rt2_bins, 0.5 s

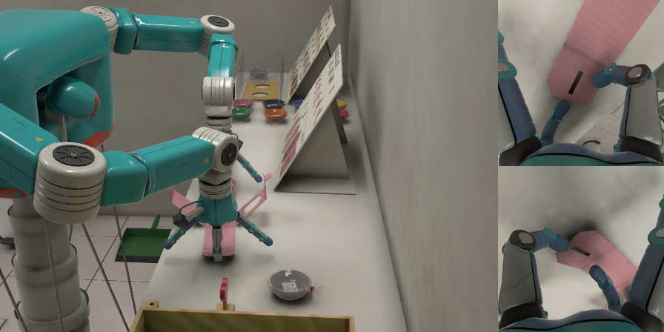R 462 -118 22, -2 10 -99, -26 96 10, 37, tips 0 -26 113, 96 0 109, 0 24 111, -96 0 108. L 374 190 22, 1 -10 -99, -1 -99 10, 39, tips 0 24 111, 96 0 109, 0 -28 114, -95 0 109. Base. Camera 783 -1139 640, -23 89 -39, 97 24 -1

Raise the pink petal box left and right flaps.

0 123 146 150 128 128 128 191 128 130 127 128 128 128 128 128 128 128 128 128 132 110 150 128 128 128 191 128 128 128 128 128 128 128 131 126 128 128 128 128 128 128
